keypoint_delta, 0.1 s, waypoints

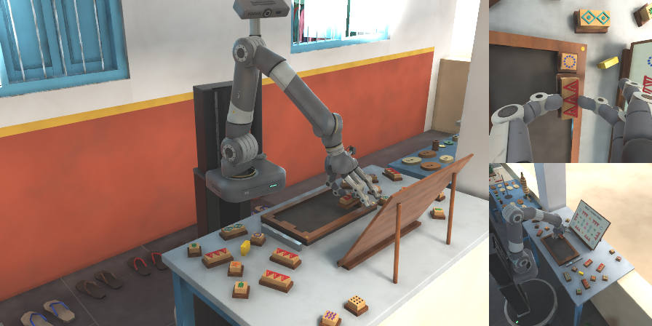R 359 698 1447, 32 95 -3, 63 -24 -74, 24, tips 0 -25 158, 30 94 176, 0 22 160, -30 95 176. Base. Camera 1652, -1 36 93, 100 2 0

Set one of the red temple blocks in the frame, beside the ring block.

R501515505510497482489503502t500505498i500500500m500491496r500500500 B500500501
